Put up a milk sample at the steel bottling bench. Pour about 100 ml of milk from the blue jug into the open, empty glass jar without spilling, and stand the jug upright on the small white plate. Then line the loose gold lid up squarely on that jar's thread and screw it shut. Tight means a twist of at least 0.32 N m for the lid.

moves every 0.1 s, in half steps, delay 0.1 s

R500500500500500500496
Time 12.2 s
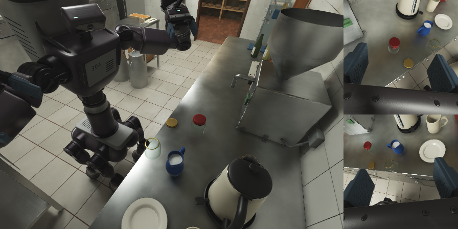C545 R430559306586551499484526405094e345609301 L517560431535549420408502461094e523600522

R506504503499498501500
R516512507497494506492
R531524514492488511500
R547536523488482516495
R559544529486478520500
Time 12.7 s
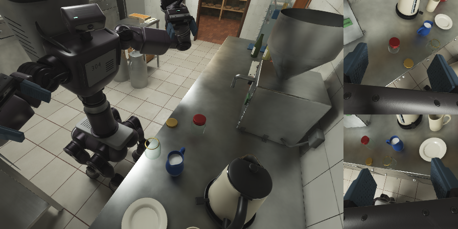C545 R435563308583556503489521403081e346607300 L517560431535549420408503461094e523600522

R564546531483476523496
R566548530483474523500
R566548530483474523496
R559542526485478522500
R547534520489482517500
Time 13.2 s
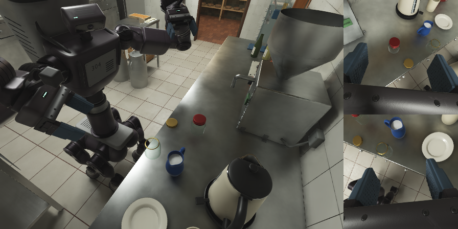C545 R453576316567573510509505401073e350591297 L517560430535549420408503461094e523600522

R539528518492484514500e517428500
R536526515492486511496e524438501
R533524512492488511500e534470494
R529522511493490510500e549512486 Le504502496
R529520511493490507500e559538482
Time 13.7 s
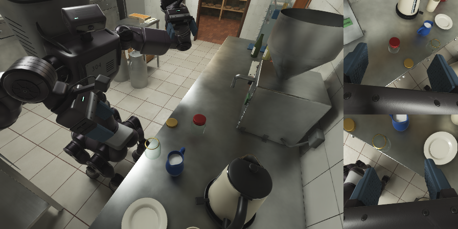C545 R463584321555583512522499403069e356574297 L517560431535549420408503461094e524601522

R529518511492488509496e565548482
R534526516490484513500e582550484
R554542522488480519495e607544489
R567548526483478523500e616538495
R564544528483476523496
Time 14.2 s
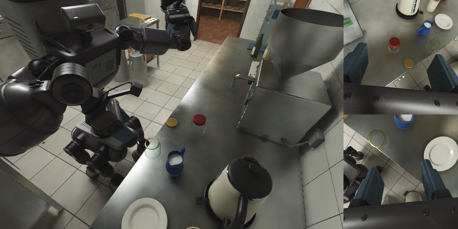C545 R474592325542590511538494408060e377586293 L517561430535549420408502461094e523601522

R561542528483474523500
R564546526483474523496
R567548526483476523500
R564546526483476523500e590490525
R563544527483476523500e580468527
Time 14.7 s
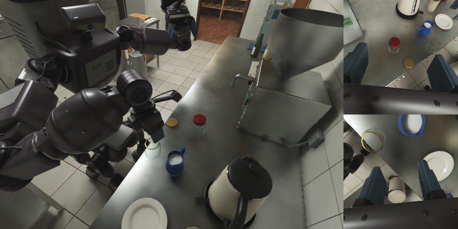C545 R492605333519598504560491421052e407592296 L517560430535549420408502461094e523601522

R564544526485476522500e580466532
R564546526485474522500e581470537
R566546524485474522497e581468542
R561550523485476522500e579478548
R557556521485478519497e573498551
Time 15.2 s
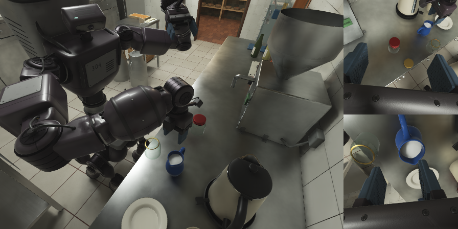C545 R509617340497599490579496438052e430584306 L517560430535549420408502461094e523601522

R544564517489484514500
R527566509495490509500
R511554503497496503500
R503532500
R501516501
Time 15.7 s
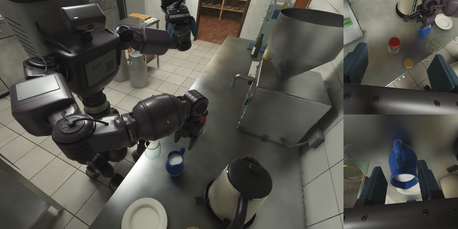C545 R517632343489598482585500448049e443587315 L517560430535549420408502461094e523601522

hold
hold
hold
R497502500
R499516501
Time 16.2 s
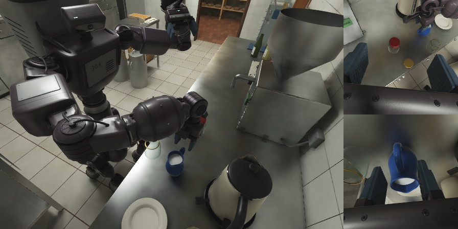C545 R517634343489598482585500447049e443588315 L517560431535549420408502461094e523601522

R499532501500498500500
R499548501
R497558500500498500500
R496554499
R497542497500500500489
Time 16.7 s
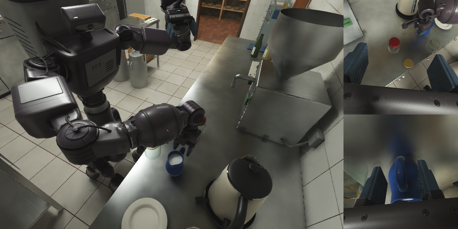C545 R517645344489598482586500449049e442593315 L517560431535549420408502461094e523601522

R499526499
R500514500
R500506500
hold
hold
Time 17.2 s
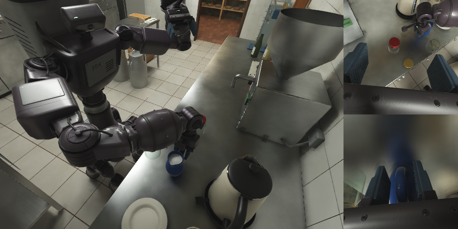C545 R516650343489598482586500449038e442596316 L517560431535549420408503461094e523601522

R500500500500500500462
hold
hold
hold
R500498500
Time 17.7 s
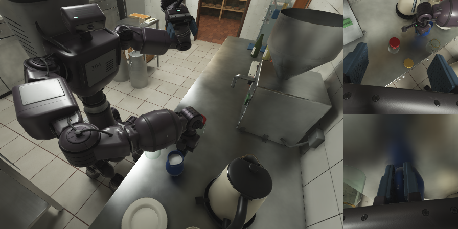C545 R516650343489598482586500449012e442597316 L517560431535549420408502461094e523601522

R500494500
R500486500
R500470500
R500456500
R500448500
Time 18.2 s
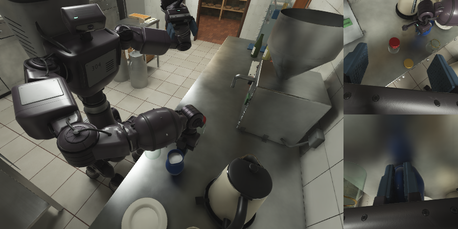C545 R516647343490598483586500449013e442595315 L517560430535549420408502461094e523601522

R500448500
R500460500
R499474501
R499488501
R500494500
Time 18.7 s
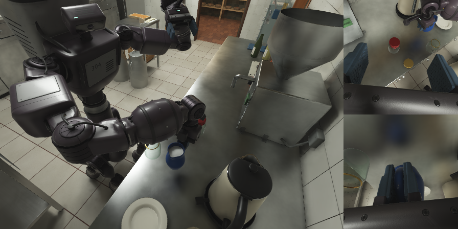C545 R516637343490598483586500448013e442590315 L517560431535549420408502461094e523601522

hold
hold
R501488501
R501478504499502501500
R500472517500508500500
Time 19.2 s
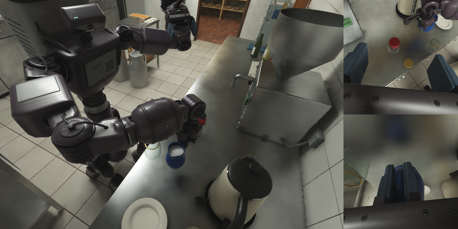C545 R516635343490598483586500448013e442589315 L517560430535549420408502461094e523601522

R499472530503516497500
R499476538503524494500
R502482541503528494500
R502486544506528494500
R501488545506526494500
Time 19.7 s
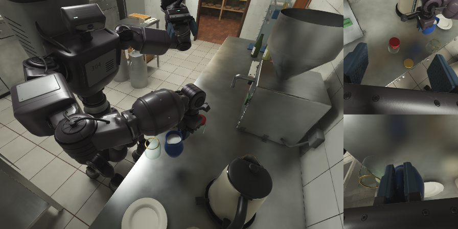C545 R517630352491599488574498432013e444588316 L517560430535549420408502461094e523601522

R499492544506526494500
R501494542506526494500
R497498538506526494500
R492500531506524494500
R486508520504518496500
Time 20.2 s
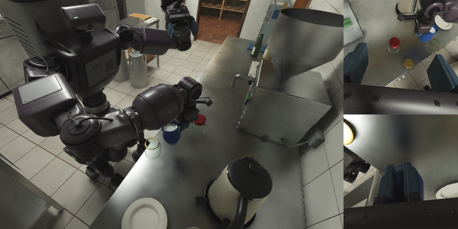C545 R516629364496600496554499416013e445590318 L517560431535549420408502461094e523601522

R482516510501512499500
R482516502500506500500
R489508497
R494502497500500503500
hold
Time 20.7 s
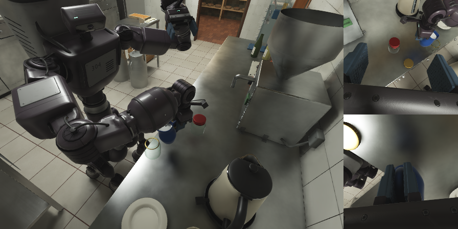C545 R513632365499600498548499412013e443593316 L517560430535549420408502461094e523601522

hold
hold
hold
hold
hold
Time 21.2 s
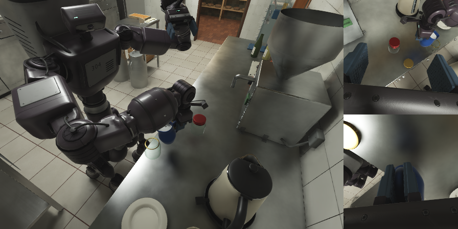C545 R513633365498600499548500412013e443593316 L517560431535549420408502461094e523601522

hold
hold
hold
hold
hold
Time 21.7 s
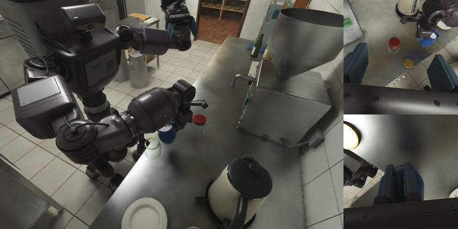C545 R513633365498600499548500412013e443593316 L517560431535549420408502461094e523601522

hold
hold
hold
R500498500500500500500
R501500501503500497500
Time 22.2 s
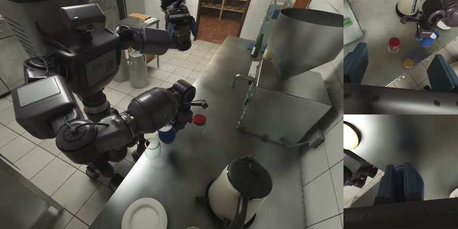C545 R513633365498600499548500412013e443593316 L517560431535549420408502461094e523601522

R503502503505500491500
R500506503508500483500
R499504501512500476500
R497498500515500473500
R496492499515500473500
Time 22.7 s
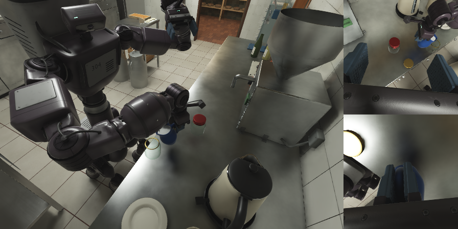C545 R513634366514599507548500412013e438596312 L517560431535549420408502461094e523601522

R494488497514500474500
R494484497515500473500
R493480496515500473500
R491478497514500474500
R496482499510500481500
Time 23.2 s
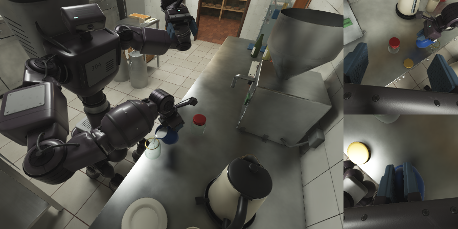C545 R512631365539589521548500412013e425601305 L517560430535549420408502461094e523601522

R496488499507500487500
R497490497505500491500
R496490499505500491500
R496490499504500490500
R496490499504500490500
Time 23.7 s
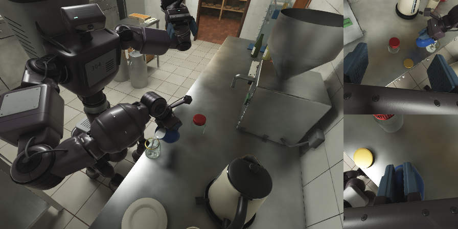C545 R511628365550582527548500412013e419603302 L517560430535549420408502461094e523601522

R496490499505500491500
R496490499505500491500
R496490499504500490500
R494490497504500490500
R494490497505500491500
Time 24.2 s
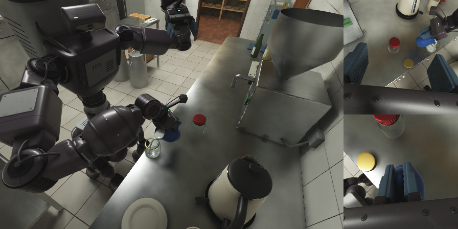C545 R510626364558576531548500412013e414604300 L517560431535549420408502461094e523601522

R494488497507500490500
R494488497505500489500
R494490497504500490500
R494490497505500491500
R494490497505500491500
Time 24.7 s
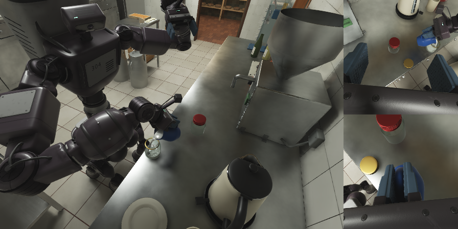C545 R509624364565568535547500412013e409606299 L517560431535549420408502461094e523601522

R494490497504500490500
R494488497504500490500
hold
R497496500501500499500
hold
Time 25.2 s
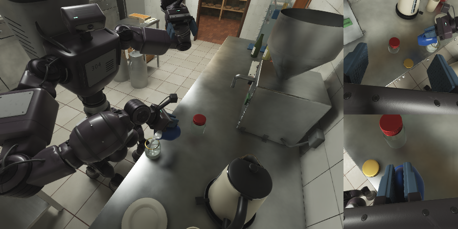C545 R508622363569562537547500412013e405608298 L517560431535549420408502461094e523601522

hold
hold
R500500500
R506508503496500510500
R511516505489500520500
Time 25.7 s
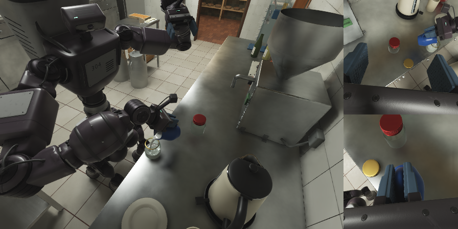C545 R508622363569563537547500412013e405608298 L517560431535549420408502461094e523601522

R513518507486500526500
R510522507485500527500
R510522507485500527500
R510520504484500529500
R507518504485500530500
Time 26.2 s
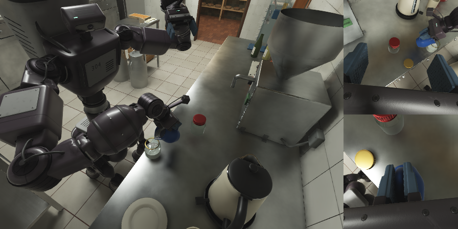C545 R511629365550582527547500412013e417604301 L517560430535549420408503461094e523600522

R506518503484500529500
R504518501484500529500
R503514503485500527500
R504508504489500523500
R503504503490500519500
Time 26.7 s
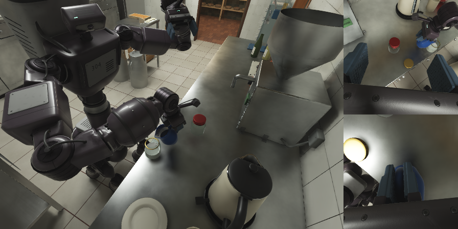C545 R513634365527595514548500412013e429600307 L517560431535549420408502461094e523601522

hold
hold
R500498500
R500498500499500501500
hold
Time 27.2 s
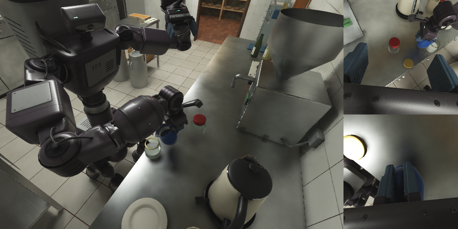C545 R513634366521597512548500412013e433599309 L517560431535549420408503461094e523601522

hold
hold
R506486503
R513472504
R517452494497496503500
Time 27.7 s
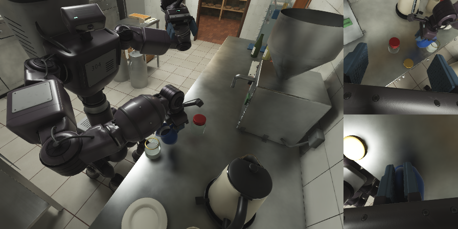C545 R514632366521597511548500412013e434598309 L517560430535549420408502461094e523601522

R512440476494492506500
R496446446490486510500
R476462418488482513500
R466474406488482513500
R461480405488482513500
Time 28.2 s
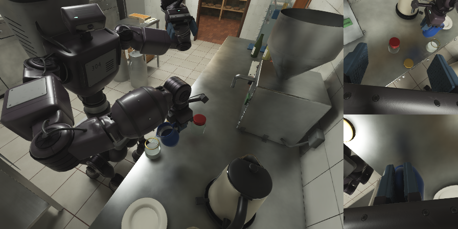C545 R513620353513599506558498418013e433590308 L517560431535549420408502461094e523601522

R463490406488480513500
R461498405489480514500
R463508403489480514500
R463516406488482513500
R463526409488482513500
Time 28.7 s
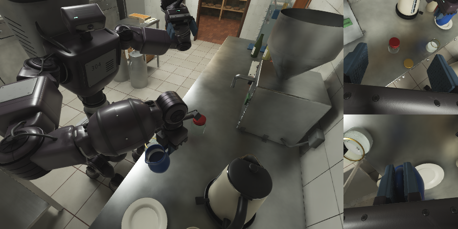C545 R503620326500600497572497431013e421585302 L517560430535549420408502461094e523601522

R464530410488482513500
R466536412488482513500
R467540416488484513500
R473548430489486509500
R479554447490490507500
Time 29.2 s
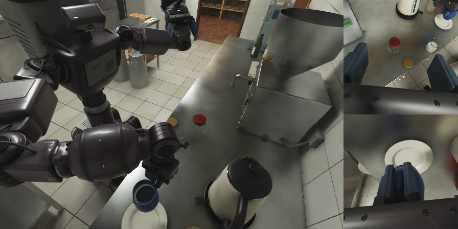C545 R493630303491599486583500444013e412586298 L517560430535549420408502461094e523601522

R488554466494494506500
R494546483e497512500
R499532496e500506500
R500516500497500500500
R499508501
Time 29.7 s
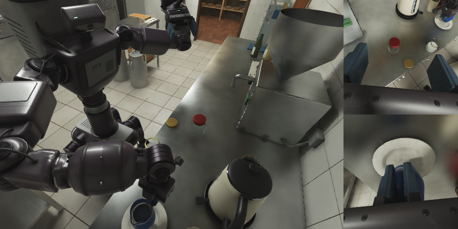C545 R491643296489598483585500447013e409590297 L517560430535549420408502461094e523601522

hold
hold
hold
hold
R500502500
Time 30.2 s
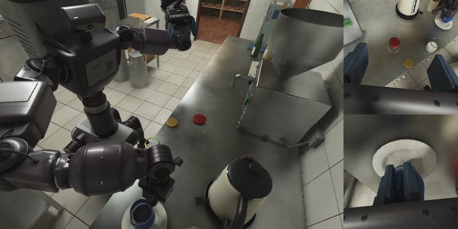C545 R491644296489598482585500448013e409590297 L517560431535549420408502461094e523600522

R500506500
R500508500
R500508500
R500508500
R500508500
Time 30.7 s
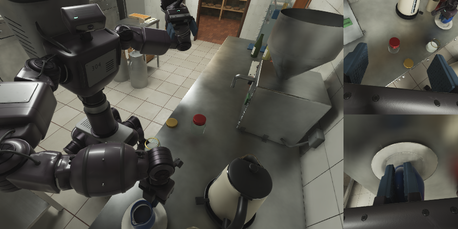C545 R491646296489598482585500448013e410591297 L517560430535549420408502461094e523601522

R501510501
R501510501
R500508500
R499508501
R499508501
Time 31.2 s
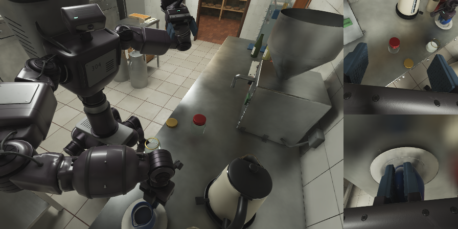C545 R491649296489598482585500447013e410592297 L517560430535549420408502461094e523601522

R500498500
hold
hold
hold
hold
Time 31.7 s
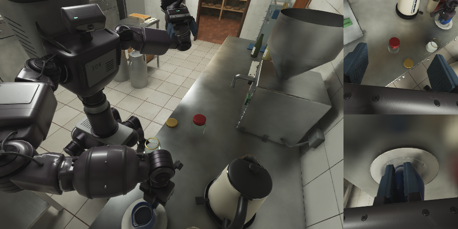C545 R491649296489598482585500448013e410593297 L517560430535549420408502461094e523601522

hold
R500500500500500500531
hold
hold
hold
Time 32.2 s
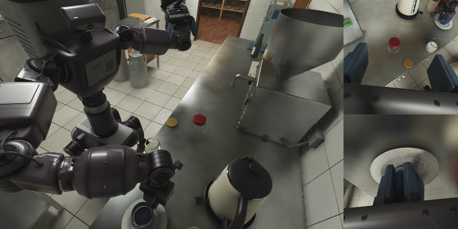C545 R491649296489598482585500448013e410593297 L517560431535549420408502461094e523601522

hold
hold
hold
R500490503 L500506497501498501500
R501476504 L500514494501492504500
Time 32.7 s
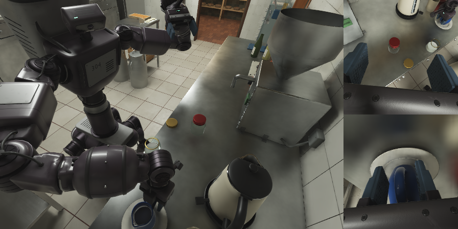C545 R491649296489598482585500448044e410593297 L517560431535549420408502461094e523601522

R503452511504502496500 L498526490503486511500
R502430518508504489500 L497542483506480517500
R499426521515506481500 L497550477507474518500
R495436526519508477500 L497554477507472521500
R493446524522510474500 L497556477507472521500
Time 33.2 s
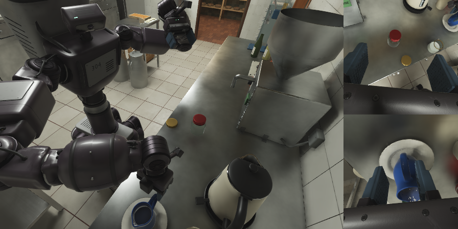C545 R491634301499600490583496444044e406587296 L517570426541558429416493446094e524600519

R492454523524510475505 L497556477507472521500e508498469
R491458521525508474500 L497554477509472522500e508490474
R491462521523510473515 L495554479509472522500e505476483
R489466523523510473500 L494556477507472521500e505464491
R488474524523510473523 L495556479507472521496e505470486
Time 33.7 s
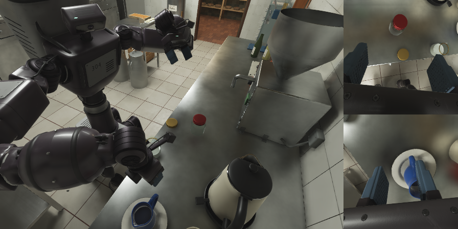C545 R489622307523597511575489435052e393584293 L515586420544572446436483425094e526599512

R486482526523508473500 L497556480509472522500e507478476
R485488527523508473510 L495554479509472522494e506484470
R481494532523510473500 L494554477507472521500e505484469
R479498533523510473509 L494554477507472521497e504486470
R477506533525508474500 L494554477507472521500e504486470
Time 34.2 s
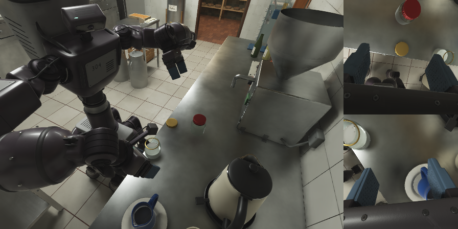C545 R485618314549583527566486426084e377582293 L514601414540584464463479410087e528593506

R478512534525508474507 L494554477507472521500e504490467
R477516536523510473500 L494554477507472521500e502504463
R474518536522510474500 L493554479509472522497e501500465
R472520537522510474500 L491554478509472522500e501502465
R472524537523508473500 L492552476507472521500e499518463
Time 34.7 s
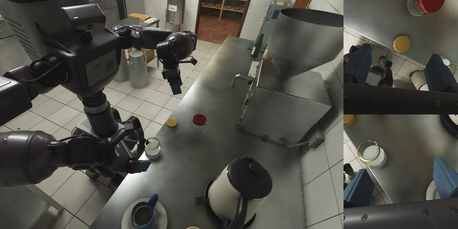C545 R478622324570561538555488418093e362579295 L512616407530593480493482402084e529591497

R474526536522508474500 L494550477507476518500e498530468
R477526530518508478500 L495544482506478517500
R478524529517506480500 L494538483505480515500
R477526530518506481500 L493540482505480515500
R477530530519506480500 L494542480506480514500
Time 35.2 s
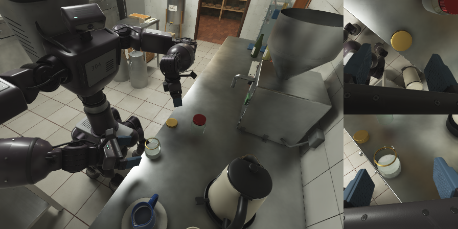C545 R471629333583537541547493412093e352585297 L510629402516598491517489402084e528598488

R477530530518506478500 L494546480507478515500
R474528530518508478500 L493556482506478517500
R475526526515508481500 L494566483506478517500
R483520517511504488500 L496566487504484513500
R492510509507502493500 L497554492502492507500
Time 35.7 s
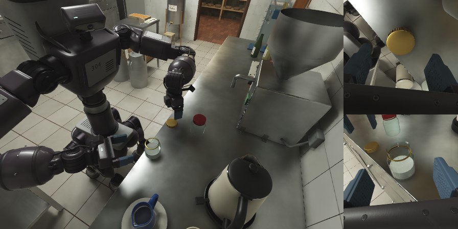C545 R464636340591515539540499408093e339614305 L508644397502600500537499407084e526607482

R497504506 L500536497
L500522500
hold
hold
L499500499
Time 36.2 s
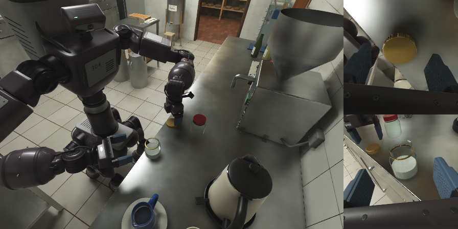C545 R464637341591512539539500408093e337620308 L508651396500600500539500408084e524613481

hold
R504506501 L499504499
R516516507499500504500 L496512499
R533530515497500506500 L494522497
R550542520496500507500 L494530497
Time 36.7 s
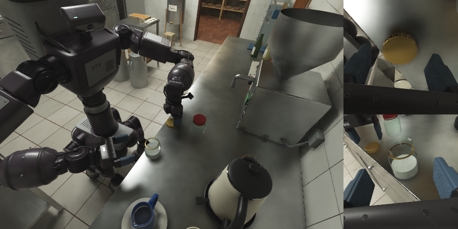C545 R466640342591514539539500408093e339620307 L507653396500600500539500408084e524613481

R559548526497500509500 L494532497
R559540526497500509500 L497528497
R553528523497500506500 L499520499
R546518519 L500514500
R536510515 L500508500
